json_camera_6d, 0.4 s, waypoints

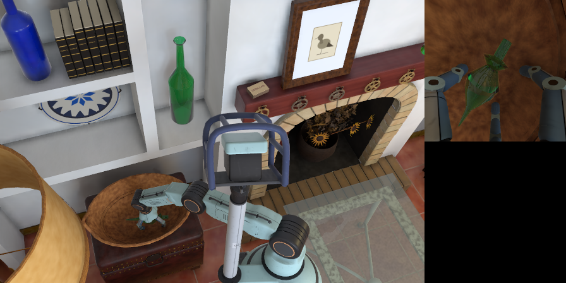R -291 389 2095, 10 53 84, 9 84 -53, 100, tips 0 -62 147, 48 28 147, -48 28 147. Camera 2007, 3 -56 -83
{"arm": {"position": [-0.291, 0.389, 2.095], "rotation": [0.991, -0.128, -0.032, 0.091, 0.841, -0.534], "gripper": 0.100, "thumb": [0.000, -0.062, 0.147], "index": [0.048, 0.028, 0.147], "middle": [-0.048, 0.028, 0.147]}}

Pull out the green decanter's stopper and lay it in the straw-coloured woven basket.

{"arm": {"position": [-0.283, 0.349, 2.029], "rotation": [0.991, -0.129, -0.033, 0.092, 0.840, -0.535], "gripper": 0.105, "thumb": [0.000, -0.061, 0.147], "index": [0.052, 0.031, 0.146], "middle": [-0.052, 0.031, 0.146]}}
